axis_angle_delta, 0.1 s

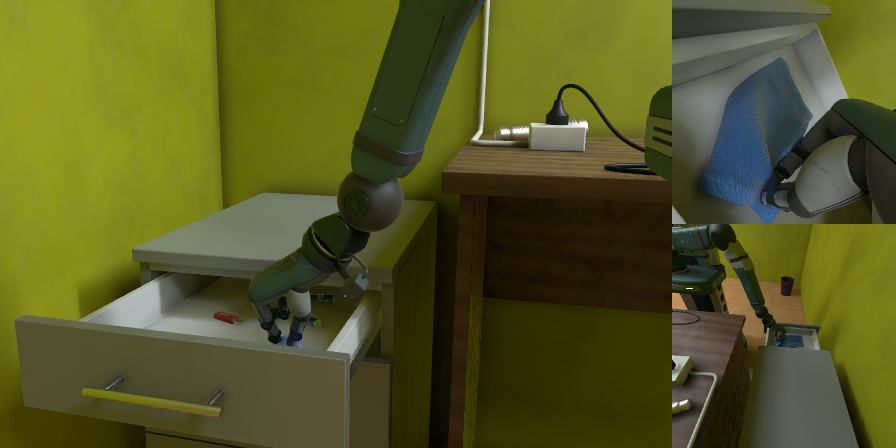R 209 594 35, 30 5 -95, -13 99 1, 0, tips 14 36 125, 16 54 126, 7 45 63. Camera -507 321 361, 94 26 -22, 27 -96 0

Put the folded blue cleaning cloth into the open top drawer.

position: 0.1 -0.2 -0.2; rotation: 0.12 0.59 -0.80 1.4; thumb: 0.2 1.4 -0.5; index: 0.3 -1.4 -0.6; middle: 0.0 -0.1 0.1
